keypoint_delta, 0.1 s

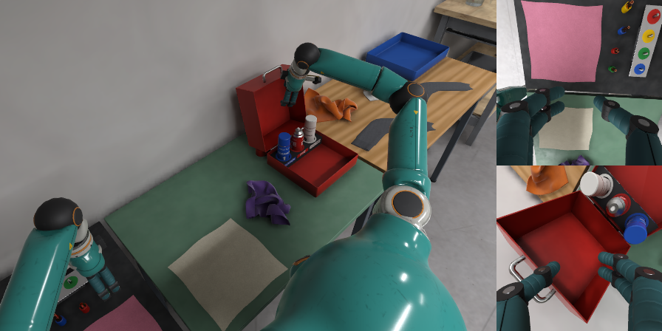R 118 659 1022, -16 84 51, -7 51 -86, 52, tips 0 -35 145, 12 34 146, -12 34 147. L -341 710 357, 1 100 0, -69 1 73, 39, tips 0 29 146, 12 -28 147, -12 -28 147. Base. Camera 948, -2 70 71, 100 2 0

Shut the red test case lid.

R504481509477488507507501506t500500500i500499500m500500500 L500500500497500503503500497t500500500i500500500m500500500 B500500500
